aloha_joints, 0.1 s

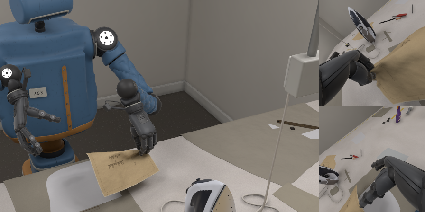R joints 85 42 -65 129 -128 93 -27, 519 -108 267, 43 69 -58, 60 -70 -39, 96, tips 17 -13 122, 29 106 124, 6 107 125, -18 107 121. L joints 44 24 -30 118 17 -111 46, 530 206 121, 0 0 -100, -97 -23 0, 0, tips 17 -42 122, 24 -56 124, 6 -53 124, -13 -50 121. Torso joints 361. Camera 1659 -324 1022, -77 40 -50, 45 89 3
[0.773, 0.423, -0.517, 2.053, 0.290, -1.937, 0.810, 0.00, 0.017, -0.042, 0.122, 0.024, -0.056, 0.124, 0.006, -0.053, 0.124, -0.013, -0.050, 0.121, 1.475, 0.742, -1.127, 2.247, -2.240, 1.624, -0.470, 1.00, 0.017, -0.013, 0.122, 0.029, 0.106, 0.124, 0.006, 0.107, 0.125, -0.018, 0.107, 0.121, 0.361]

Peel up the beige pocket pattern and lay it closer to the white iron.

[0.771, 0.426, -0.514, 2.053, 0.293, -1.935, 0.808, 0.00, 0.020, -0.062, 0.113, 0.023, -0.044, 0.119, 0.006, -0.045, 0.121, -0.013, -0.049, 0.121, 1.475, 0.741, -1.127, 2.247, -2.240, 1.624, -0.470, 1.00, 0.017, -0.013, 0.122, 0.029, 0.106, 0.124, 0.006, 0.107, 0.125, -0.018, 0.107, 0.121, 0.361]
